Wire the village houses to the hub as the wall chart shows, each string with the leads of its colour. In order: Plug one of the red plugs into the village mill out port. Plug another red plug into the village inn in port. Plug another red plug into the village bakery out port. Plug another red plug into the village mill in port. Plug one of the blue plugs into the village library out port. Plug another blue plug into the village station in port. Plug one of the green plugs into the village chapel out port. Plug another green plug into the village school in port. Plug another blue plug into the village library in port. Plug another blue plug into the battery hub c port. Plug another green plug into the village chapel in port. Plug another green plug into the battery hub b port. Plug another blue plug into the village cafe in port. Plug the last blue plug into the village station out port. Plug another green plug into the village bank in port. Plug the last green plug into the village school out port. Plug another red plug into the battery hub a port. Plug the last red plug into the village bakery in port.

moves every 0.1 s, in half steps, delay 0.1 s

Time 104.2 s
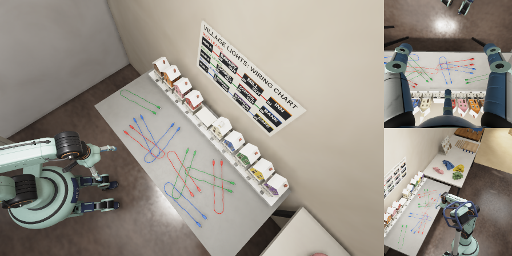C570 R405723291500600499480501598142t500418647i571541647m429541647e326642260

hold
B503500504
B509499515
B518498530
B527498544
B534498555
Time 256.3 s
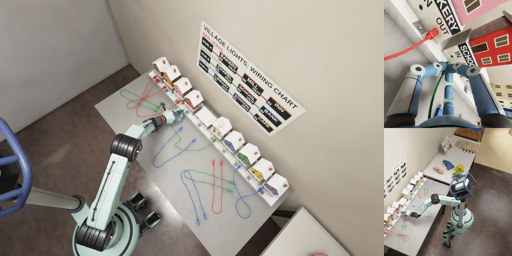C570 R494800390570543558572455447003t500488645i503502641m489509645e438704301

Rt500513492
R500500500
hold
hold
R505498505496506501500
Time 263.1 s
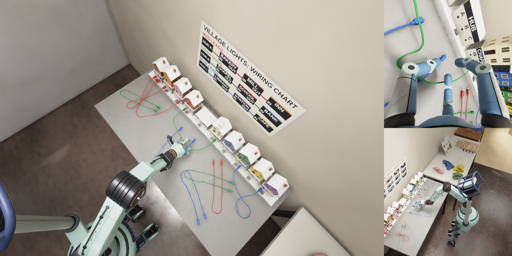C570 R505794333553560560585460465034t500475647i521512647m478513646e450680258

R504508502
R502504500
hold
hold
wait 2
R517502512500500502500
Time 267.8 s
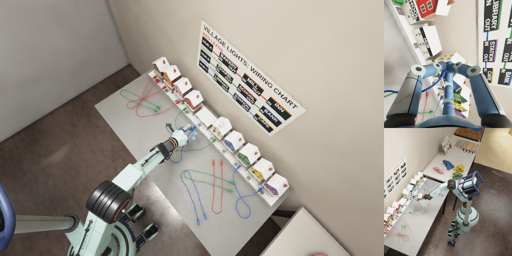C570 R511752343564540565570435471004t500488645i504502641m490509645e441665247

R489394505506500483500i493497496m515485489
R490396503506502485500
R490396503506502485500
R488394502508502485500
R490396503510502485500t500513492m515484488
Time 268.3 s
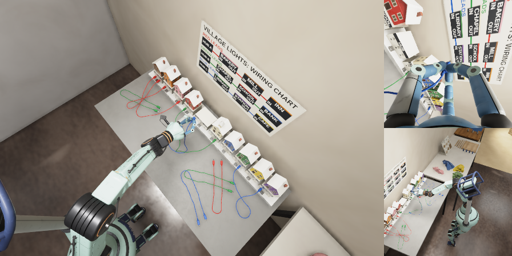C570 R509723344570527566559426468004t500488645i504502641m489509645e433656238

R490396503512504487500
R490396503511504489500
R490394503511504489500
R489394505513504490500
R489396505515504490500
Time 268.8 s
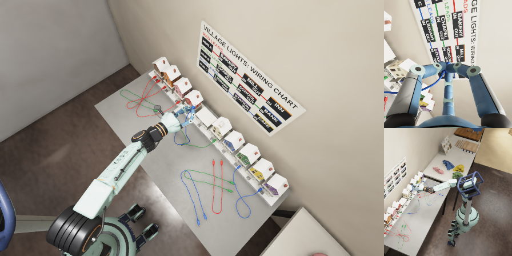C570 R506694345574512566549423458004t500488645i503502641m489508645e427651230

R490396503515504492500i494498497m515484488
R490394503515504494500
R490394503517504494500
R489396505519504494500
R489396505519504496500m515483487
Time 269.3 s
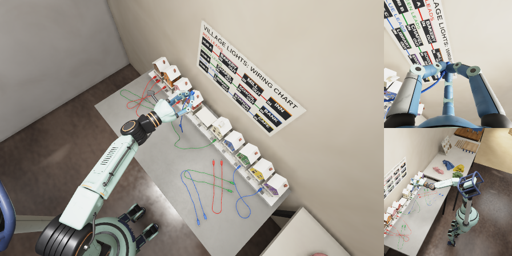C570 R503664346577497563542427446004t500488645i503502641m489508645e424648226

R490396503518504498500
R490394503520502498500
R490394503522502499500i495499497
R490396503522502499500t499515492i494498497m516482486
R492404501522502501500t499515492
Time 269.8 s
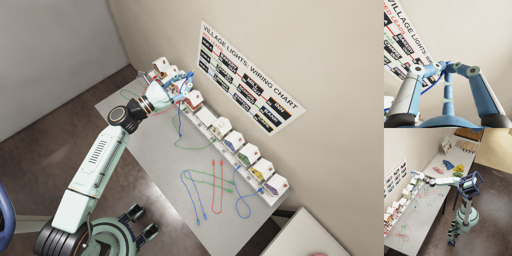C570 R500635347579485559539438432004t500487645i503502641m489508645e423648226

R494418497520502502500t499514492i496499498m515483487
R501440490516502504500t499515492
R504460484512502503500t499515492i496500498
R503480488
hold
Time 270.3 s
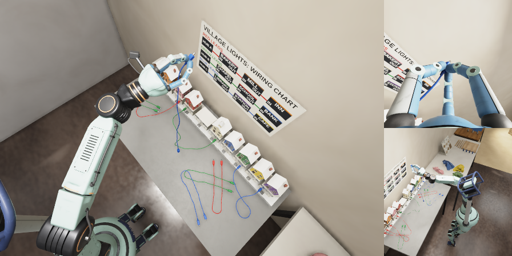C570 R500616345581478555539451422004t500487645i503502641m489507645e423649229

hold
hold
Rt499515492i497500499m516482486
hold
hold
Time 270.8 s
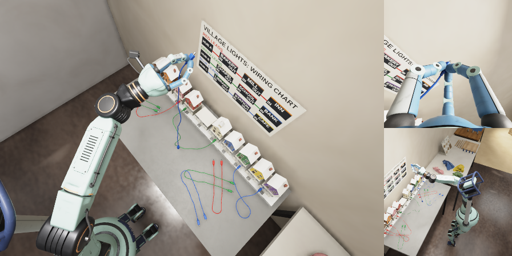C570 R500615345581478554539451422004t500487645i503502641m489507645e423649229

hold
hold
hold
hold
Rt499515492i498500500
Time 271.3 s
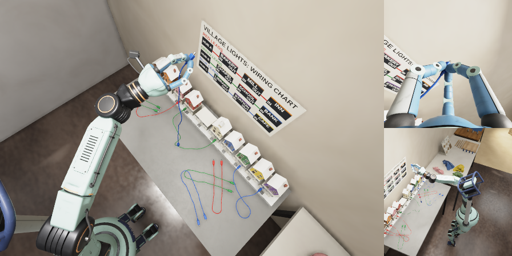C570 R500615345581478554539451422004t500487645i503502642m489507645e423649229

hold
Rt499515491m516481485
hold
hold
Rt499516491i499500499
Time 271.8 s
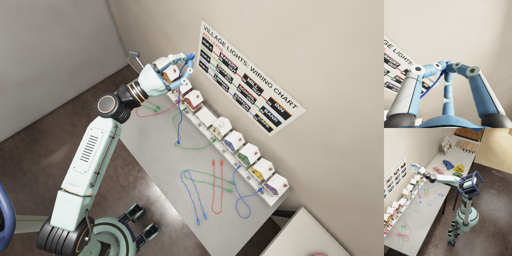C570 R500615345581478554539451422004t500487645i503502642m489507645e423649229

R498502498
R491510493
R482520486500502500500
R471532476500502498500
R462544469500500496500
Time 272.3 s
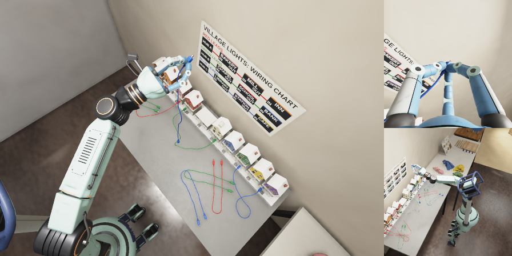C570 R498617343581478554539451422004t500487645i504502642m489507645e422648227

R452558462502498496500t499517491i498499499m517481484
R447568455502496496500t499519489i495498498m520479482
R449574455502494500500t499521487i493496495m522478479
R453580456503494506500t499522487i491496495m523478478
R461586459502496512500t499522487i492496495
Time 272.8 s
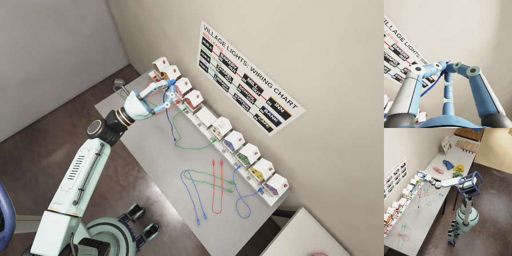C570 R485633332579474556540452422004t500488645i503502642m489507645e417644211

R468590462500498516500t499521487m522478479
R474594465498500516500t499520488m521478480
R478596467496500516500t499520488i493496495
R480598467494500513500t499520488
R480596467492502513500t499520487m522478479
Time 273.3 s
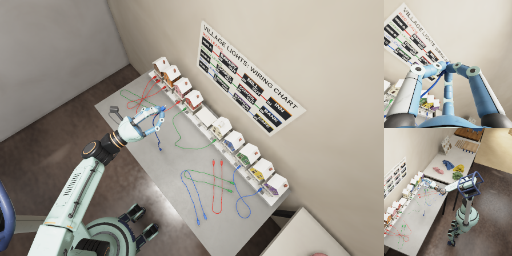C570 R476658322580484558547457423003t500488645i503502642m489507645e416642202

R480596465490502513500t499520487
R482596468489502511500t498520487i493496496
R486596470487502508500t498520488i494496496
R494594471485502508500t498520488
R507590475483504508500t498520488
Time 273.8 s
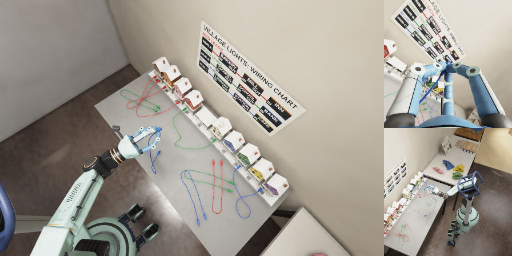C570 R471684312581497558551455427003t500488645i503502642m489507645e415642200

R525584479481508506500t498520488
R542582485481512506500t498517490i498499499m518479483
R556578489483512504500t498514492i502501501m515482487
R563576492483514504500t498517490i499499499m518481483
R569574492484514502500t498520488i496497498m522479480
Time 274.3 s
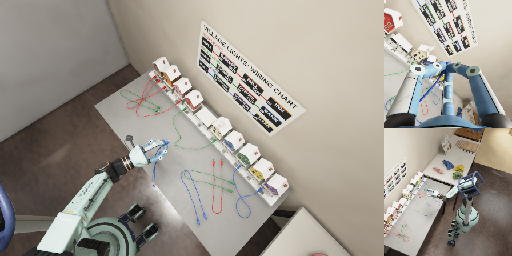C570 R479708307585509552548446431004t500488645i503502642m489507645e417643210

R571574493486512502500t498522486i493496495m524478477
R571574493486510502500t498522486
R571574493486510502500t498520488m522478479
R571574493486508502500t498520488i494496496m521478480
R571574493486506502500t498520488
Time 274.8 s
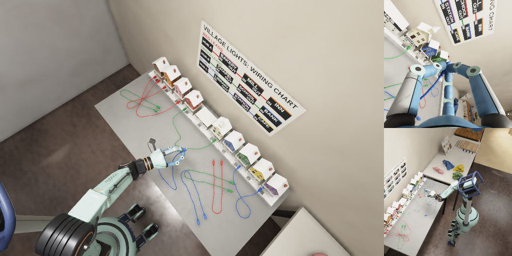C570 R499729305590518540542437434004t500488645i503502642m489508645e425649227

R571574493485504504500t498520488
R573574493487502504500t498520488m522478479
R572574491488502502500t498520488
R572574491488500502500t498520488
R571574493487498504500t498520488i495497497
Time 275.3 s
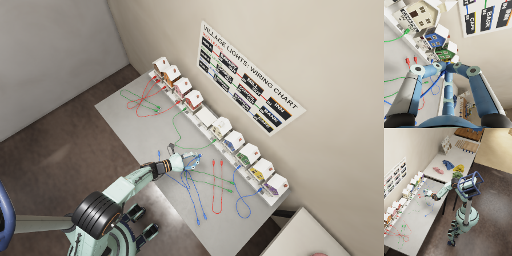C570 R519750302591525534541430441004t500488645i503502642m489507645e439660241

R573574493489496505500t498520488
R571574493489494505500t498520488
R572574491489492505500t498520488
R574574491489492505500t498520488
R574572491489490505500t498520488
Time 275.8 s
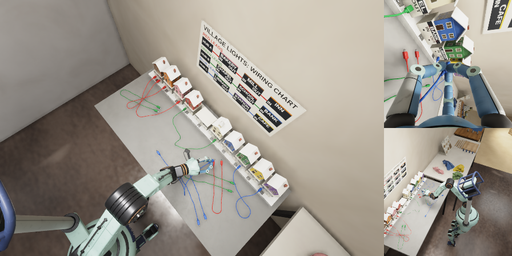C570 R539771300588532534546426451004t500488645i503502642m489507645e455673247

R571572493488490502500t498520488
R571572493488488502500t498520488
R571570495490488503500t498520488
R569562498492488501500t498520488m521477479
R562550506492488499500t498520488i496497498
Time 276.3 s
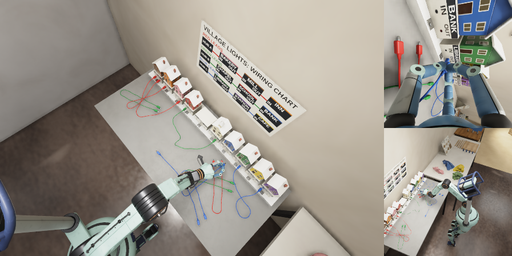C570 R559791298584539538552423463004t500488645i503502642m489507645e471690247

R549536512494492497500t498520488
R536524515499494496500t498520488
R525512513t498520488
R515504510502498496500t498517490i499499500m518479483
R507500507t498514492i502501501m515482487
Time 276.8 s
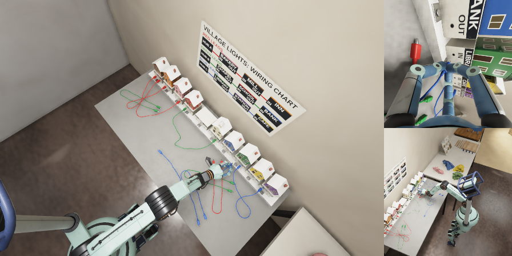C570 R571801300582538542553421470004t500488645i503502642m489507645e479703247

Rt498515492m516482486
Rt498516491m517481485
Rt498516491
Rt498516491i500499500m516481485
Rt498516491
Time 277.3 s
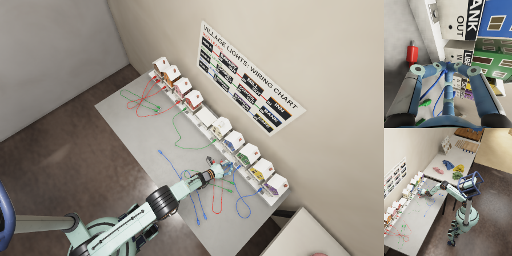C570 R572801301582537543552420469005t500487645i505503643m490508645e479705247

Rt498516491
Rt498516491
Rt498516491i499500500
Rt498516491
R502500502498500502500t498516491
R503498504493502507500t498516491
R505496505491504511500t498516491i499499499m516481486
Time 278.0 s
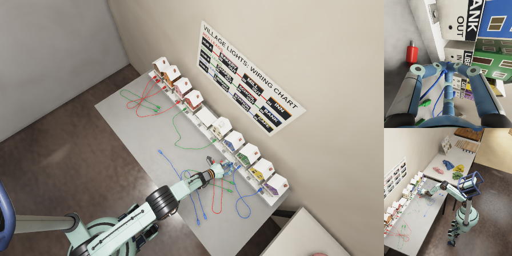C570 R572801301582538542553420470005t500487645i505503643m489508645e479704247

R507496507488504513500t498517490i498498498m517480484
R507498507488502513500t498516491i499499499m516481486
R505498507t498516491
R507498507t498516491
R507500507t498516491
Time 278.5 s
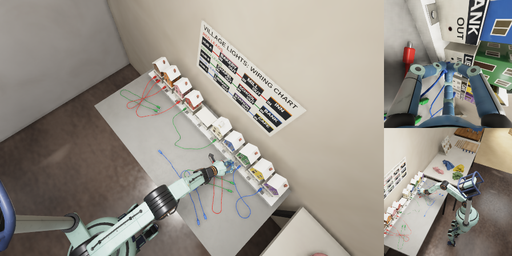C570 R574800303579549537559423475005t500487645i505503643m489508645e478702247

R507500507t498516491
R507502507t498516491
R507502505t498516491
R505500505t498516491
Rt498518490i496498498m518480484
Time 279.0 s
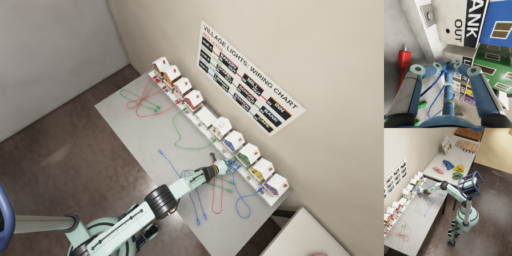C570 R576800304579549537559423475005t500487645i505503643m489508645e478704248

R504502502t498520488i494496496m520479481
Rt498522486i491495494m523478478
Rt498522486m522478479
R504502502t498520488m521479481
Rt498520489
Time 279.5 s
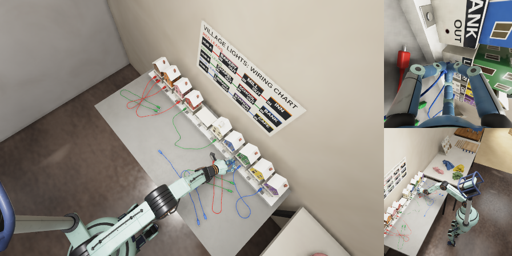C570 R576800305579549537559423475004t500488645i504503642m489508645e478704248

R507502505t498520489i492495495
R511504507t498520488
R515504510t498520488
R515502510t498520488
R515502510t498520488m521479481
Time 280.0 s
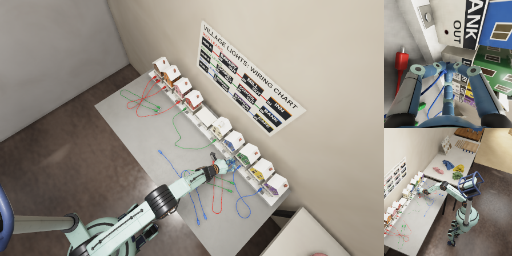C570 R576800305579549537559423475004t500488645i504502642m489507645e479705248

R515504510t498520488
Rt500519489i484491487m523486483
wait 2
R507504505t500514493i488493491m517489489
R506504503t500504499i497498498m505496498
R504504500t500499500i501501500m499500500
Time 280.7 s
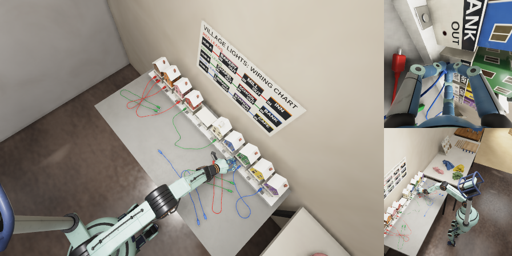C570 R577800306579549537559423475004t500488645i504502642m489508645e479706248

R502504500t500496500i503502500m497501500
R498498500t500494500i507504501m496502500
R490490499t500489500i514508503m490504500
R480478500t500491501i514507504m489504501
R474470501500498502500i511506503m494502501
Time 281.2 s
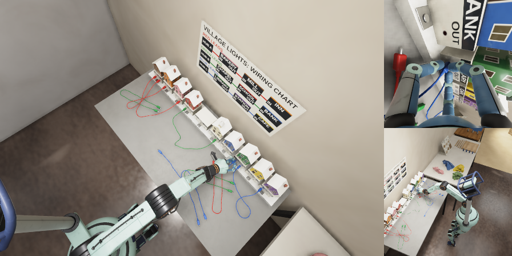C570 R576799306579549537559423475017t500481645i510506643m485510645e478704248

R464472502500492502500i506503502
R456478501502486502500
R447482502503478504500i502501501
R439486501505472509500
R433488502505468509500
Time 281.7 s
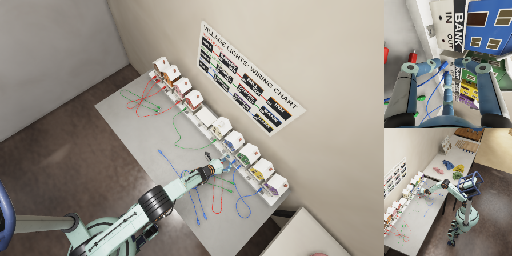C570 R565793306574550545563425480033t500475646i521512646m478513646e474693246

R431488504505466509500
R427488503505464511500
R425490503504462513500
R425496505503462510500
R427502503503464510500
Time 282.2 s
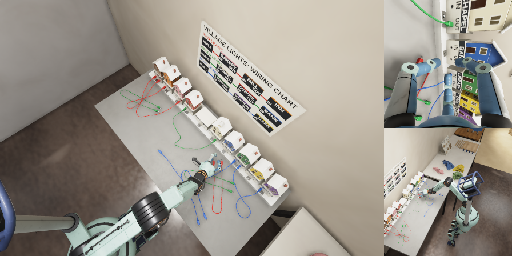C570 R545789308551553568573431499034t500475646i521512646m479513646e471683239

R425506505501462512500
R425508505501462512500
R427510505501462512500
R427512505501462512500
R427512505499462512500
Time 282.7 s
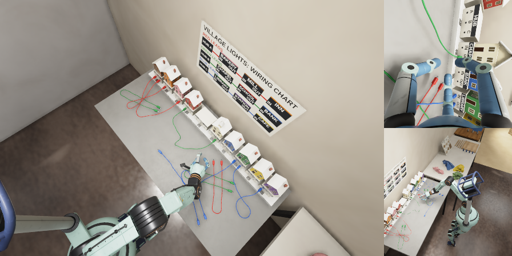C570 R524791309521556580575439523034t500475646i521512646m479513646e471680236

R425510505497462512500
R425510505497462510500
R427510507497464510500
R425510507497464512500
R425510507495462511500
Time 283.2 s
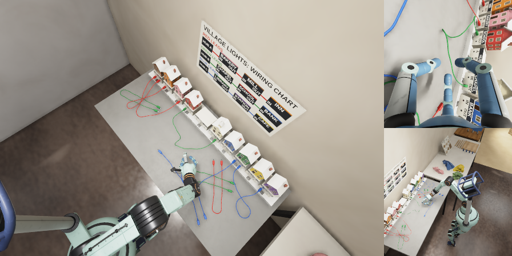C570 R502793310488558580569446549034t500475646i521512646m479513646e471681237

R426510509495462509500
R426512509495462509500
R426512509493464509500
R426512509493466509500
R434518512493470507500
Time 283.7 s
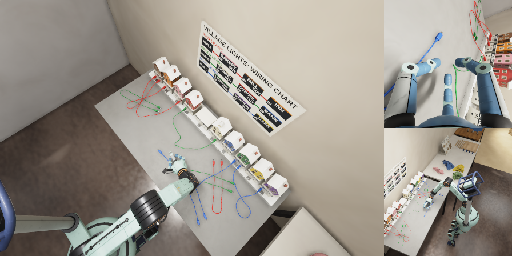C570 R481796312457560568552455572034t500475646i521512646m479513646e470684243

R446526513496478503500
R464522514498486502500
R481516510
R493512505
R496510503
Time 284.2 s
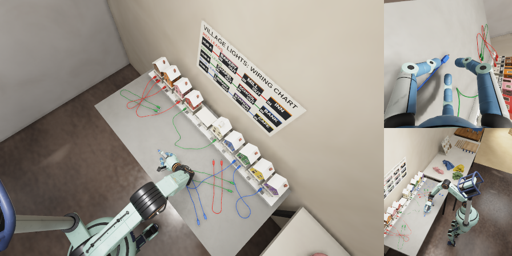C570 R468801315444560557540460582034t500475646i521512646m479513646e468689249

R498506504
hold
hold
hold
hold
R492516517
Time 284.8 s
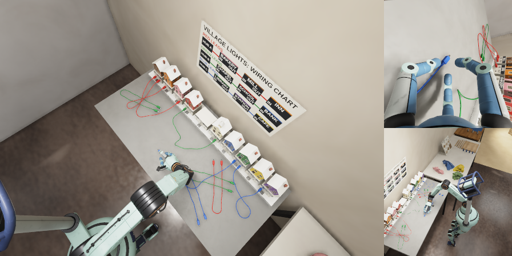C570 R468803315444560557540460582034t500475646i521512646m479513646e469690250

R486530533
R482532534
R481524524500502500500m499500500
R484520514t500503499i495498498m504498499
R493516507t500504500i496498500m503498500
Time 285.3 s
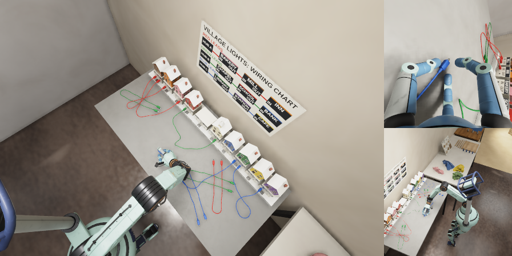C570 R463809322444560557541460582034t500475646i521512646m478512646e468695255

R498512504m503498501
R500512502t500501502i498498501m502498501
R500512502t500501502i497498500m502498501
Rt500497502i498499500m500498500
Rt500500501i493496497m504495498
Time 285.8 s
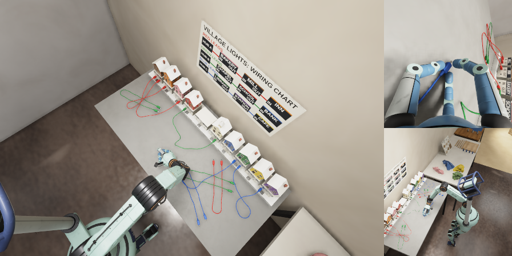C570 R463811322444560557541460582019t500485644i516509646m485512646e468696256

Rt500503499i490494495m508492496
Rt500504499i489494495m509492496
hold
R502502502t500503499
R502494502m507493496
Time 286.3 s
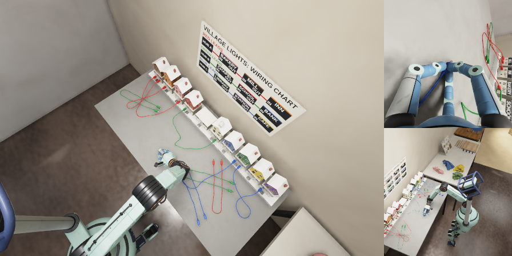C570 R463811322444560557541460582007t500488644i506504642m489510645e468697256

R502482502
R500470500i500500501m505494497
R498468498t500503500i502501502m503495498
R500470500
R500476500t500503499m502494498
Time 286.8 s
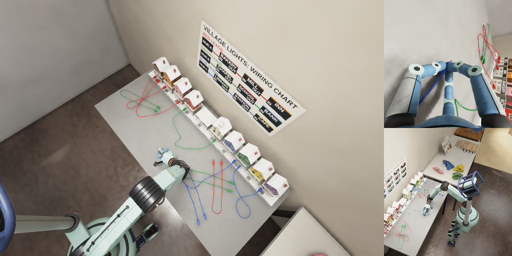C570 R463805322445560557541460582008t500486645i506504643m489509645e466692254

R500482500t500501499i503501501m499496499
hold
hold
Rt500503499i500501500m502497499
hold
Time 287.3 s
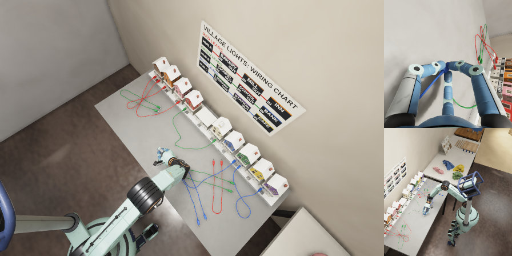C570 R463802322444560557541460582011t500485645i509505644m487508645e465689253

R500498500t500504498i497499499m505497498
R506490503500506502500t500507497i494496497m509494496
R511478505502512502500t500508496i492495495m511492494
R519462508502522502500i494496496
R527450511504530502500t500509496i495497497m510490494
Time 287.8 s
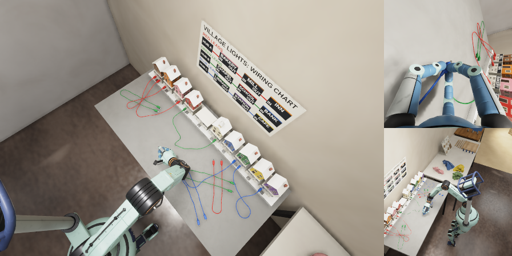C570 R465798323448559561547460579006t500487645i505503642m489509645e465688252

R529444512504532502500t500511494i493496496m513489491
R531442512504534500500t500514493i491495495m516487489
R531440514504536500500i492495495
R531442514504536502500
R530442516504536502500
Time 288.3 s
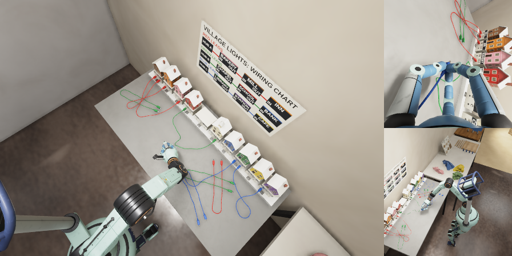C570 R474783328469556576569459559004t500488645i503502642m489509645e459676246

R532446516504534500500
R538456519506536501500
R545470524506536501500
R551486526504534500500t500514492m517485487
R559494529504536500500t500516490i490493492m519484485
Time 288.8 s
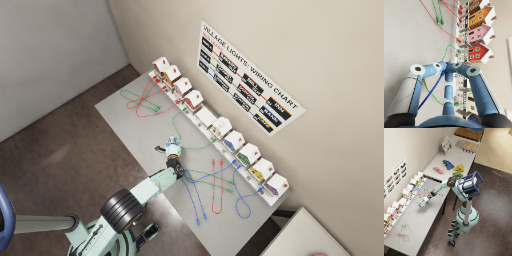C570 R485771333495553585585458531004t500488645i503502642m489509645e453668242

R561500530504536499500t500518489i487492490m521482483
R559502531504536499500t500519489i486491490m522482482
R553510529504536499500i487491490
R549518526504536497500
R541534523504534497500
